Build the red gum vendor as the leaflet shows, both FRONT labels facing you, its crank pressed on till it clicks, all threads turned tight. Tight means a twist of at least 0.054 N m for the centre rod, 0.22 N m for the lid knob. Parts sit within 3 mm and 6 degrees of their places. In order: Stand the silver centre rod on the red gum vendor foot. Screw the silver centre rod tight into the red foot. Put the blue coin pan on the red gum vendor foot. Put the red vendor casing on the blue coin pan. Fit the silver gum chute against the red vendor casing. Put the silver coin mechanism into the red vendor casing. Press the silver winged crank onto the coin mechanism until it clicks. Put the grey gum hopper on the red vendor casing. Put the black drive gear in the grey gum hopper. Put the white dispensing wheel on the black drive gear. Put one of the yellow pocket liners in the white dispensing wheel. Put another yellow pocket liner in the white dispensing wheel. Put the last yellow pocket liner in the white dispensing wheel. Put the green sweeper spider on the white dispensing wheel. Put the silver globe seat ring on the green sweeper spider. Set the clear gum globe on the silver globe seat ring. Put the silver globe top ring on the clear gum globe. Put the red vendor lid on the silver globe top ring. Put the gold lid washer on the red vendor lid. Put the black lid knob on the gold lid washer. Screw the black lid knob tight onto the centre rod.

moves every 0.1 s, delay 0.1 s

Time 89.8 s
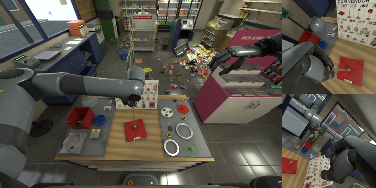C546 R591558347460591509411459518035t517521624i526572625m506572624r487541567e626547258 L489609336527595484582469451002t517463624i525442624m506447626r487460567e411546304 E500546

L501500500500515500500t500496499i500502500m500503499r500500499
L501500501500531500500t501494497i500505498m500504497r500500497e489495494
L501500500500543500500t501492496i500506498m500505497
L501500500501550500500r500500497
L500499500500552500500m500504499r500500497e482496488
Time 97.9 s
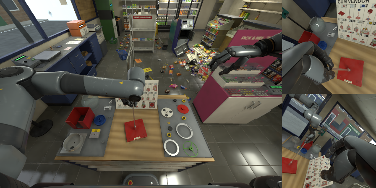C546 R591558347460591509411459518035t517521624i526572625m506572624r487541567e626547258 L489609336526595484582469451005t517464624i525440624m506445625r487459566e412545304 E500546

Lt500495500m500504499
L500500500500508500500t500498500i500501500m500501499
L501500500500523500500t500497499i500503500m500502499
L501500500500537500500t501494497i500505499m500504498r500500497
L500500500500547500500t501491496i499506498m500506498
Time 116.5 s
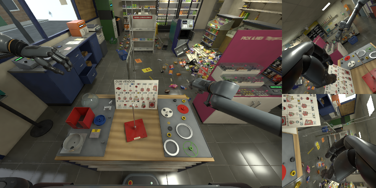C546 R592609367537580548438483576032t517522624i526571625m506571624r487540567e628560246 L411558348540591509410541482024t517474624i525433624m506433625r487460567e376555261 E500546

R478520503512492490500
R476519502511490491500
R473518501510488492500
R471519499509486493500
R471518498509485494500
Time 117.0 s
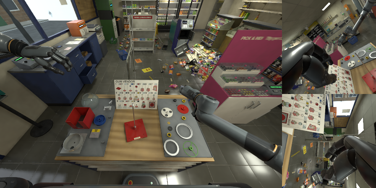C546 R580619369540560570423480561032t517522624i526571625m506571624r487540567e621585244 L411558348540591509410541482024t517474624i525433624m506433625r487460567e376555261 E500546

R471518496508484495500
R470518494506484495500
R469519492504483495500
R469519491503482496500
R469519490503482497500
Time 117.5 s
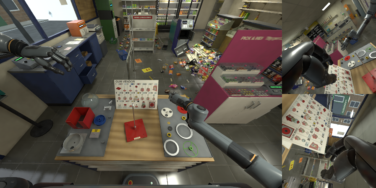C546 R562629367522546586407483533032t517522624i526571625m506571624r487540567e613598241 L411558348540591509410541482024t517474624i525433624m506433625r487460567e376555261 E500546

R471518490502483497500
R471518489501483497500
R473518488501482497500
R474519486499482496500
R474519484498482496500
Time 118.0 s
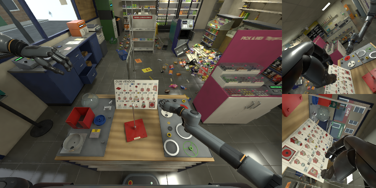C546 R545639361494542591401488499032t517522624i526571625m506571624r487540567e610601243 L411558348540591509410541482024t517474624i525433624m506433625r487460567e376555261 E500546

R476519482498482496500
R477519482497482497500
R477519482497483497500
R477519482497483496500
R478519481496482495500
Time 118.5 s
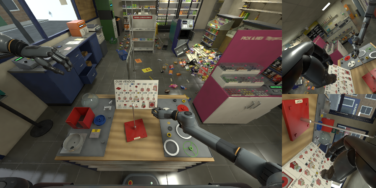C546 R530650351468546583406495467032t517522624i526571625m506571624r487540567e611598251 L411558348540591509410541482024t517474624i525433624m506433625r487460567e376555261 E500546

R481519481495483495500
R483519481495484495500
R484518479495483494500
R486518478495483494500
R487519477494483493500
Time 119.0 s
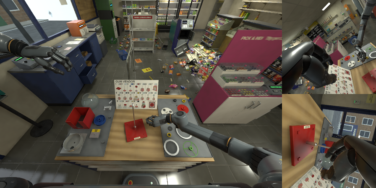C546 R519661339449556565421500438032t517522624i526571625m506571624r487540567e609595262 L411558348540591509410540482024t517474624i525433624m506433625r487460567e376555261 E500546

R486518479494484493500
R485518481495485494500
R482518486495487495500
R476517494496489496500
R473515502497492497500
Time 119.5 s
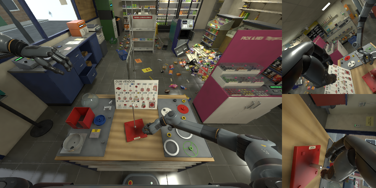C546 R510672328440567543442500418032t517522624i526571625m506571624r487540567e602595274 L411558348540591509410540482024t517474624i525433624m506433625r487460567e376555261 E500546

R474513508499496498500 L500501500
R478510510500498499500
R484506508
R491503505
L501499499
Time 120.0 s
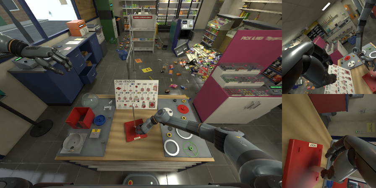C546 R498679331438570536450500414032t517522624i526571625m506571624r487540567e588599282 L411559348540591509410541482024t517474624i525433624m506433625r487460567e377555261 E500546

hold
hold
hold
R495505502
R490511505
